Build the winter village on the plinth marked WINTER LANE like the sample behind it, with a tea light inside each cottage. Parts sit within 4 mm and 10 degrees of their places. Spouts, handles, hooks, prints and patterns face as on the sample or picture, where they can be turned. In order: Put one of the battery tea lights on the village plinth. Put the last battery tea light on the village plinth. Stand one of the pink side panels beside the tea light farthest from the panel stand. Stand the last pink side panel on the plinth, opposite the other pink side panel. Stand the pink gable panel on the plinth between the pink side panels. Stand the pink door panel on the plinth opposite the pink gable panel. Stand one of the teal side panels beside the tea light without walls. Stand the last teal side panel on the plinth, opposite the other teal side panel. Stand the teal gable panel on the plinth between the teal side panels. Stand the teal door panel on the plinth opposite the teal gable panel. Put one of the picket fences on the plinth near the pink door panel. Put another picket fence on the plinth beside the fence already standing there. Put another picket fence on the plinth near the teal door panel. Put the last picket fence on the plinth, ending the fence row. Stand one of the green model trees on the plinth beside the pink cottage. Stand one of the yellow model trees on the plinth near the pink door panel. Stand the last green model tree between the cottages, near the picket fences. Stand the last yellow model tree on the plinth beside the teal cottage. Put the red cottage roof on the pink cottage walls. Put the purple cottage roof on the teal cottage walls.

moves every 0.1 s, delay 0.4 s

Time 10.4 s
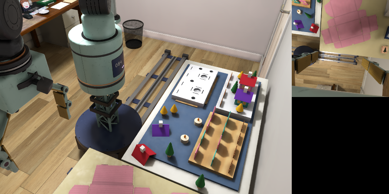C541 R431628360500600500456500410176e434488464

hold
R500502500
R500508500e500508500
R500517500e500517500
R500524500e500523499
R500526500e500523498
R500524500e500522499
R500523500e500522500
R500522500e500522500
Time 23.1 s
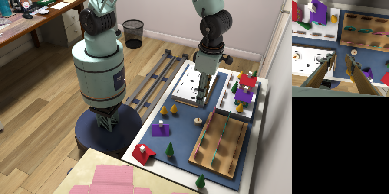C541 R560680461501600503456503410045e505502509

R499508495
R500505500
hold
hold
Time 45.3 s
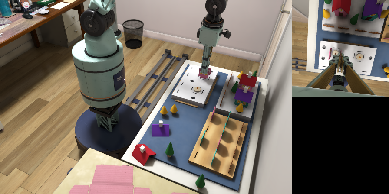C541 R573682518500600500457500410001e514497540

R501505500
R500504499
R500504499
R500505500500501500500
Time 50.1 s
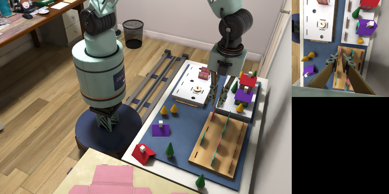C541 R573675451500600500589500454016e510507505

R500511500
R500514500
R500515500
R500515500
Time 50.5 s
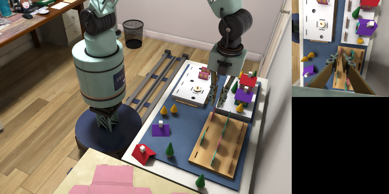C541 R573676451500600500589500454016e510507505

R500511500
R500508500500500499484
R500505500
R500503500500500500500
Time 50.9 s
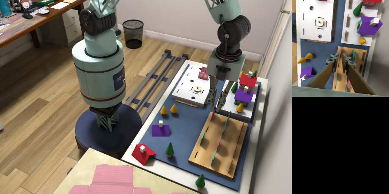C541 R573681451500600500589500454016e512509503

hold
hold
hold
hold
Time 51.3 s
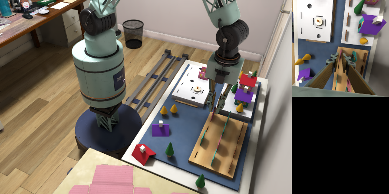C541 R573684451500600500589500454011e514511502

hold
R500494500
R500487500
R500479501
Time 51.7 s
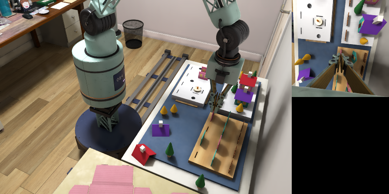C541 R573685451500600500589500454001e514511502

R501474503
R502471511
R503472521
R505479533
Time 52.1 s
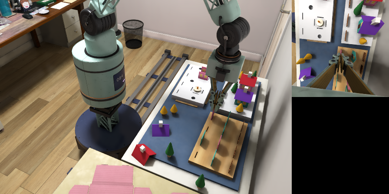C541 R573680451500600500589500454001e512509504

R507486544
R509494554501499501500
R510498562
R511501566502499500500
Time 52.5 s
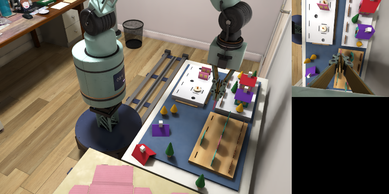C541 R573670457500600499589499454001e508504510

R511502568
R510505567503499499500
R510509564503498500500
R509513556
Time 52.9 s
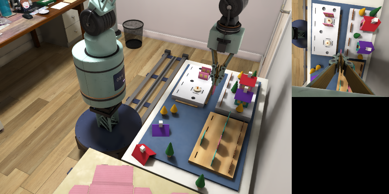C541 R577667480499600498589500455001e507499523

R508515547
R506516535
R504515524
R502512513502500499500
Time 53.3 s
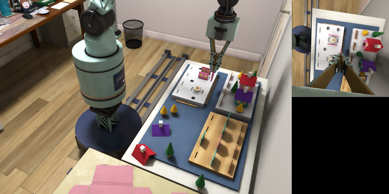C541 R581670507500600498590499457001e509496537

R500508505
R500504501
hold
hold
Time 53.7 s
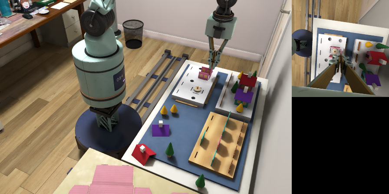C541 R583676520499600499590500457001e515497543

hold
R499502500
R498504500
R498504500
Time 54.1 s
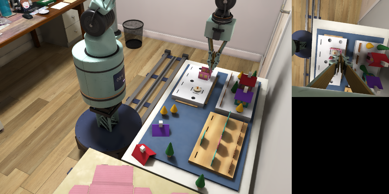C541 R583677521500600500590500457001e516498543

R499504500
R499504500
R500506500
R500506500
R500506500
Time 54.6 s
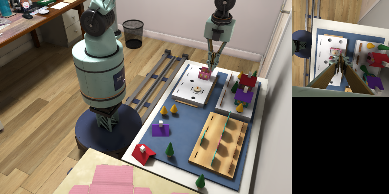C541 R582679521500600500590500457001e516498542

R500506500
R500506500
R500507500
R500507500
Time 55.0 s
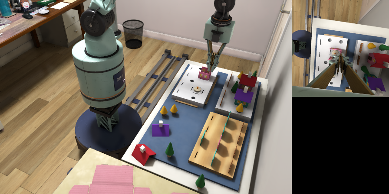C541 R582680521500600500590500457001e518499542

hold
hold
R500504500500500500510
R500501500500500500507
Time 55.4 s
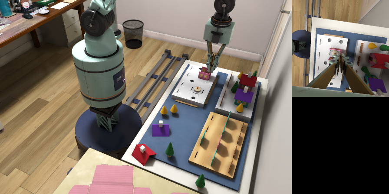C541 R582681521500600500590500457001e519500542

hold
R500500500
hold
hold
hold
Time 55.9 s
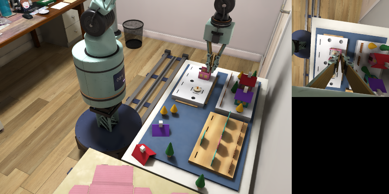C541 R582682521500600500590500457013e519500542

hold
R500495500
R500489500
R500481500
R500479499500500500503
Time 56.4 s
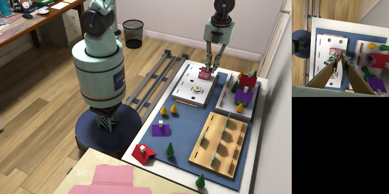C541 R582681521500600500590500457013e519500542

R499480493
R498485486
R497492473
R496497463
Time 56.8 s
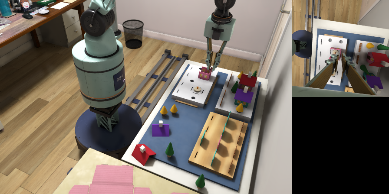C541 R582676521500600500590500457013e515498543

R494501450
R493501442
R492500434499501500500
R492501431
